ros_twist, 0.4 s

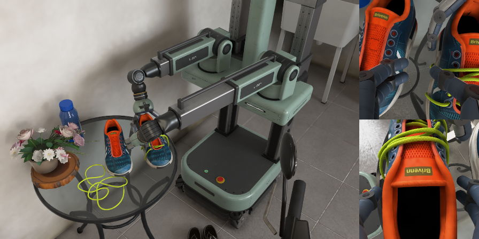R 546 -137 743, 22 47 -86, 90 -43 0, 106, tips 0 -62 146, 12 61 147, -12 61 146. L 649 -105 774, -22 -61 -76, -94 34 0, 30, tips 0 24 145, 12 -23 146, -12 -23 147. Camera 1319 698 1758, -58 -50 -64, -65 76 1

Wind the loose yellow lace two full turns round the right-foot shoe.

right_twist: {linear: {x: -0.012, y: -0.027, z: 0.066}, angular: {x: 0.00, y: 0.00, z: 0.00}}
right_gripper: {position: 0.106}
right_thumb: {thumb_x: 0.000, thumb_y: 0.000, thumb_z: 0.000}
right_index: {index_x: 0.000, index_y: 0.000, index_z: 0.000}
right_middle: {middle_x: 0.000, middle_y: 0.000, middle_z: 0.000}
left_twist: {linear: {x: 0.028, y: 0.033, z: 0.049}, angular: {x: 0.02, y: 0.00, z: -0.02}}
left_gripper: {position: 0.030}
left_thumb: {thumb_x: 0.000, thumb_y: 0.000, thumb_z: 0.000}
left_index: {index_x: 0.000, index_y: 0.000, index_z: 0.000}
left_middle: {middle_x: 0.000, middle_y: 0.000, middle_z: 0.000}
